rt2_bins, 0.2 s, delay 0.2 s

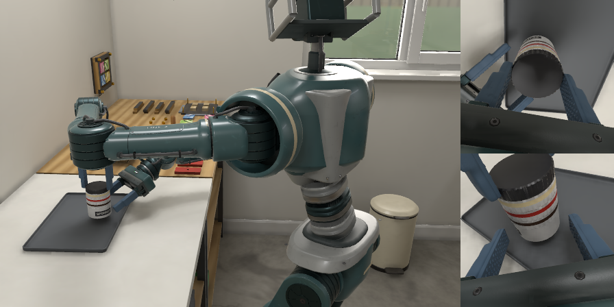R 521 222 47, 19 89 -41, 98 -22 -1, 76. L 528 256 113, 0 1 -100, 88 47 0, 60. Base. Camera -408 942 633, 54 -76 -36, -81 -58 1

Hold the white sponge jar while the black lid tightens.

0 130 136 124 128 128 128 80 128 128 128 128 128 128 137 128 128 128
